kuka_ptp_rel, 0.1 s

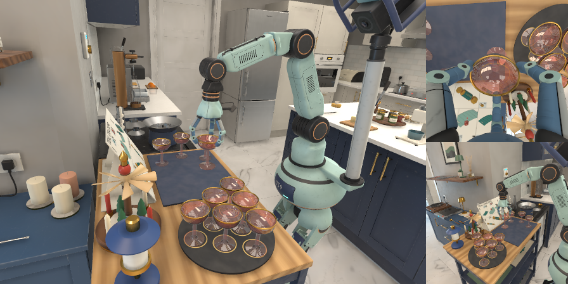R joints -3 12 92 -1 68 -54, 473 19 241, 1 -1 -100, 54 84 0, 78, tips 0 -52 147, 39 22 146, -39 22 146. Torso joints 280. Base. Camera 792 816 585, -36 -85 -38, -93 37 6

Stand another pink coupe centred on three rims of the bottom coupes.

PTP_REL {A1 -2.94, A2 0.10, A3 -0.90, A4 -0.41, A5 0.85, A6 3.04}
GRIP(63.4)
